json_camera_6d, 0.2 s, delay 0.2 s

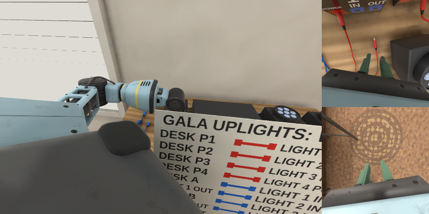R 559 566 -83, 32 69 65, 17 64 -75, 30. L 82 130 618, 12 76 63, 86 24 -45, 27. Base. Head 52 40. Camera 577, 0 -77 -64
{"right": {"position": [0.559, 0.566, -0.083], "rotation": [0.932, -0.350, -0.089, 0.168, 0.637, -0.752], "gripper": 0.030}, "left": {"position": [0.082, 0.130, 0.618], "rotation": [0.497, -0.601, 0.626, 0.859, 0.239, -0.453], "gripper": 0.027}, "base": [0.000, 0.000, 0.000], "head": [0.908, 0.698]}

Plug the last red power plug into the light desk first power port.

{"right": {"position": [0.559, 0.566, -0.083], "rotation": [0.932, -0.350, -0.089, 0.168, 0.637, -0.752], "gripper": 0.030}, "left": {"position": [0.089, 0.142, 0.641], "rotation": [0.319, -0.643, 0.696, 0.941, 0.128, -0.313], "gripper": 0.027}, "base": [0.000, 0.000, -0.001], "head": [0.908, 0.698]}
